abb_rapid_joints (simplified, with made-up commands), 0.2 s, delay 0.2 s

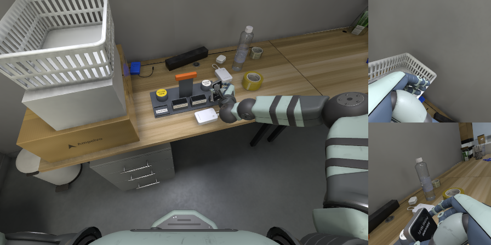R joints 95 32 53 95 11 61 26, 663 -145 900, 76 50 -42, 55 -83 1, 33, tips 12 8 105, 12 69 105, 5 38 53, -9 37 47. L joints 170 30 71 99 79 -7 69, 479 142 1400, 78 -55 -30, -50 -84 23, 81, tips 13 10 103, 18 -89 104, 3 -89 105, -11 -90 102. Torso joints 702. Base. Head 0 56. Camera 125 0 1423, 56 0 -83, 0 -100 0
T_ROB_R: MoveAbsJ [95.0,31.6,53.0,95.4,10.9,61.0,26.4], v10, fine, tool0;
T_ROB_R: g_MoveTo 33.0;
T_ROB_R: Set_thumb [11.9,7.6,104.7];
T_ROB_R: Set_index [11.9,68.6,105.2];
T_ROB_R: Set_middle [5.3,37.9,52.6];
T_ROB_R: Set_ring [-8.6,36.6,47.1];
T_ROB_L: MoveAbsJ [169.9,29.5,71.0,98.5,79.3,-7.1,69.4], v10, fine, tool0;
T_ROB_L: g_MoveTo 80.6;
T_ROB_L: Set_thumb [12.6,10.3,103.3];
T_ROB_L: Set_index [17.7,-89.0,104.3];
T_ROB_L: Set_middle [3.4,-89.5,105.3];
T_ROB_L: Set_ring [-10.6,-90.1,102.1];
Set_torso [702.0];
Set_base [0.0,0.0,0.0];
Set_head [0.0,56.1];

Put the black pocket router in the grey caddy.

T_ROB_R: MoveAbsJ [88.3,25.8,56.5,84.3,7.7,71.0,31.8], v300, fine, tool0;
T_ROB_R: g_MoveTo 17.7;
T_ROB_R: Set_thumb [13.9,26.7,102.7];
T_ROB_R: Set_index [13.7,51.7,102.6];
T_ROB_R: Set_middle [5.3,37.4,53.3];
Set_base [0.1,-0.1,0.0];
Set_head [0.1,55.9];
